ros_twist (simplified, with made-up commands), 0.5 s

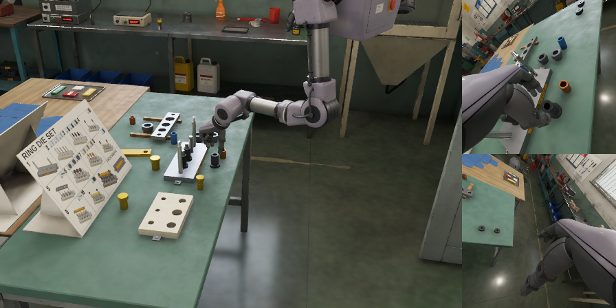R 449 -425 376, 0 0 -100, 100 0 0, 96, tips 15 -12 123, 26 105 124, 5 106 125, -16 106 122, -40 102 103. L 364 259 80, 0 0 -100, -96 26 0, 48, tips 15 -15 124, 23 -78 125, 5 -78 125, -11 -40 66, -27 -38 59. Base. Camera -608 1380 869, 55 -68 -48, -78 -63 2

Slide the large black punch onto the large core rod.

right_twist: {linear: {x: 0.000, y: 0.000, z: 0.000}, angular: {x: 0.00, y: 0.00, z: 0.00}}
right_gripper: {position: 0.096}
right_thumb: {thumb_x: 0.000, thumb_y: 0.000, thumb_z: 0.000}
right_index: {index_x: 0.000, index_y: 0.000, index_z: 0.000}
right_middle: {middle_x: 0.000, middle_y: 0.000, middle_z: 0.000}
right_ring: {ring_x: 0.000, ring_y: 0.000, ring_z: 0.000}
right_little: {little_x: 0.000, little_y: 0.000, little_z: 0.000}
left_twist: {linear: {x: 0.001, y: 0.002, z: -0.059}, angular: {x: 0.00, y: 0.00, z: 0.00}}
left_gripper: {position: 0.033}
left_thumb: {thumb_x: 0.000, thumb_y: -0.012, thumb_z: 0.000}
left_index: {index_x: -0.001, index_y: 0.017, index_z: 0.000}
left_middle: {middle_x: 0.000, middle_y: 0.019, middle_z: 0.000}
left_ring: {ring_x: 0.000, ring_y: 0.000, ring_z: 0.000}
left_little: {little_x: 0.000, little_y: 0.000, little_z: 0.000}
cmd_vel: {linear: {x: 0.000, y: 0.000}, angular: {z: 0.000}}
